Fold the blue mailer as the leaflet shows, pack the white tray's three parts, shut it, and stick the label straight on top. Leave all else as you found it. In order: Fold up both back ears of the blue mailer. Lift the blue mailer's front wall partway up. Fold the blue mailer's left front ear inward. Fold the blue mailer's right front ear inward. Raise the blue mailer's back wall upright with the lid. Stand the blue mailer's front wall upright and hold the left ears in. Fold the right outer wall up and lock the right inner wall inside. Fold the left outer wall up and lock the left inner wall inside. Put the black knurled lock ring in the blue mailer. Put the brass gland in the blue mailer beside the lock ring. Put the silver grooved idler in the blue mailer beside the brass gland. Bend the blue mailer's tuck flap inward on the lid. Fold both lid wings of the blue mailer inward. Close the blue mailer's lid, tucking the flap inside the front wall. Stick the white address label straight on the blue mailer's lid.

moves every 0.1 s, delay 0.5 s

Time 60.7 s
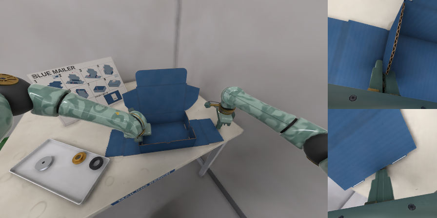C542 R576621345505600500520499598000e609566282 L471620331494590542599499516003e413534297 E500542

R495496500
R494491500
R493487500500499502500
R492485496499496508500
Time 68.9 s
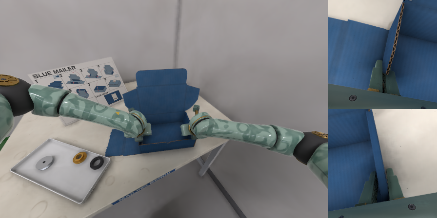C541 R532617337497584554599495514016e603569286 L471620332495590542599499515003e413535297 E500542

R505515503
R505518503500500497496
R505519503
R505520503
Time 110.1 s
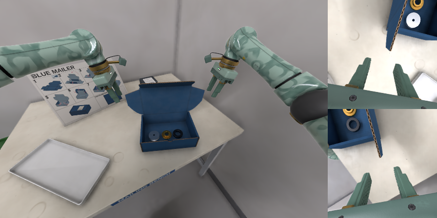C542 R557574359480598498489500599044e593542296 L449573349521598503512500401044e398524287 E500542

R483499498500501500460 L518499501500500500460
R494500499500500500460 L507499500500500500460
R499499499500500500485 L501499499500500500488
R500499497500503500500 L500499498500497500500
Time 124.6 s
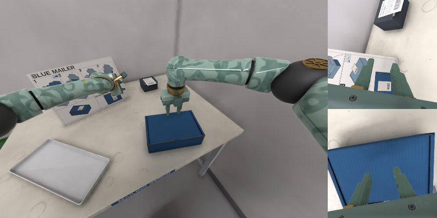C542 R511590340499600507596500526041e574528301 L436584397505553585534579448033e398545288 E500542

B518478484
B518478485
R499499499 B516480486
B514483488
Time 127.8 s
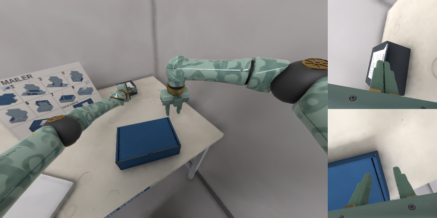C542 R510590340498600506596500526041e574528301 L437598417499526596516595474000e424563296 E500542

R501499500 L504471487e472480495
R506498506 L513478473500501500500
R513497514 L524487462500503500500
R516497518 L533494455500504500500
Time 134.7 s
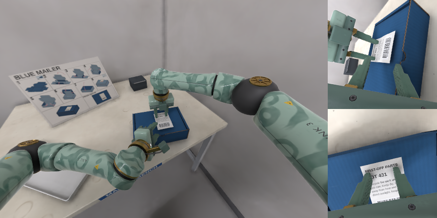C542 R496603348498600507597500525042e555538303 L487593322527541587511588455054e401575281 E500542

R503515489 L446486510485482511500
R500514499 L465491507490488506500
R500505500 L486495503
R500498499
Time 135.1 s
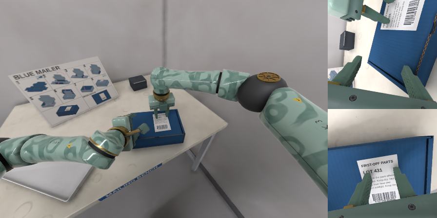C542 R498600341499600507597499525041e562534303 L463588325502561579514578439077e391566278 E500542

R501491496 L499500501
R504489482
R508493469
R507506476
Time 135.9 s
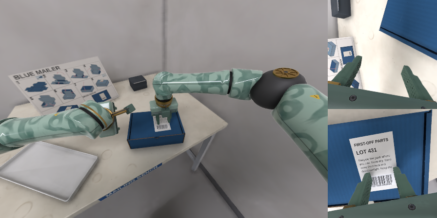C542 R500600332499600507597499525041e568532302 L448585328483571569518571431077e388558278 E500542

hold
hold
hold
L500500501
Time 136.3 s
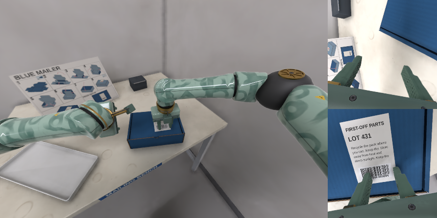C542 R501603330498600507597500525041e569534303 L448585328483571569518571431077e387558278 E500542

hold
L500500501
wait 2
R504493500
R509480502500500500536
R520470508
R531471511501500500500
R541477516502500500500
R546482519502500500500
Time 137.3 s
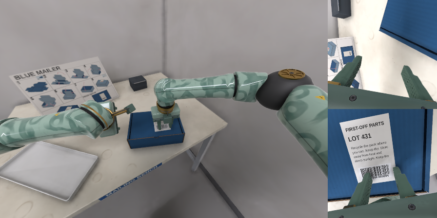C542 R502601329499600507597500525041e569533302 L448585328483571568518570431077e388558278 E500542

R547484519502500501500
R547484519503500501500
R548484519
R545485518502500500500
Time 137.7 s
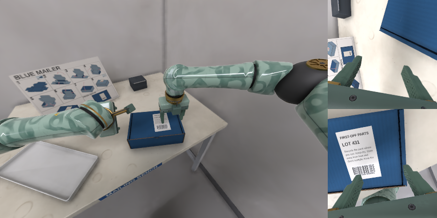C542 R514591334498600509597500525077e580527300 L448585328483571569518571431077e388558278 E500542

R528490511
hold
R500500500
hold
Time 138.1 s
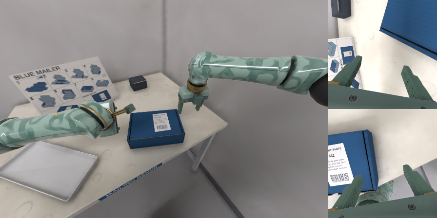C542 R533585343496599512597500525077e594526294 L448585328483571569518571431077e387558278 E500542

hold
hold
hold
hold
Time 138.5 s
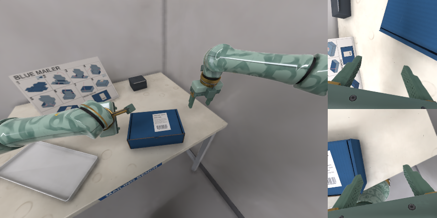C542 R541582346496599513597500525077e598526292 L448585328483571569518571431077e388558278 E500542

hold
hold
hold
hold
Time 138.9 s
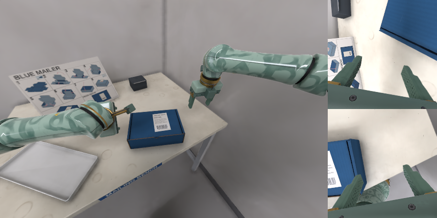C542 R541582346497599513597500525077e598526292 L448585328483571569518571431077e388558278 E500542

hold
hold
hold
hold
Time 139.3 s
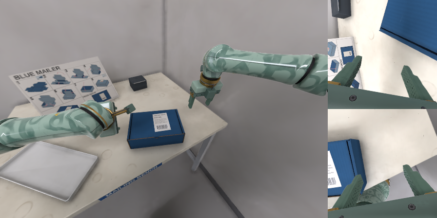C542 R541582346497599513597500525077e598526292 L448585328483571569518571431077e388558278 E500542

hold
hold
hold
hold
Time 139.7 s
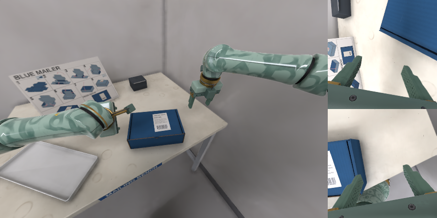C542 R541582346497599513597500525077e598526292 L448585328483571569518571431077e388558278 E500542

done
